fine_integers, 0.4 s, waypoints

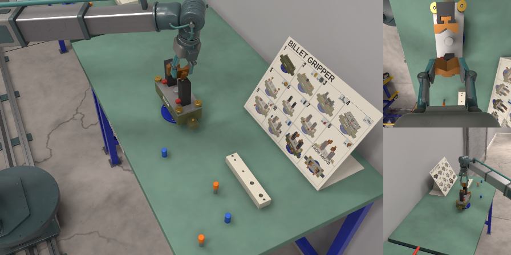R 715 -404 216, -7 20 -98, 100 -2 -7, 43. Base. Camera 273 -1321 1027, 32 61 -73, 89 -46 0
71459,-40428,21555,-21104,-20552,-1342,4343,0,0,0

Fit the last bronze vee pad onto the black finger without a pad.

71571,-40499,21208,-21444,-20894,-1036,3366,2,82,1
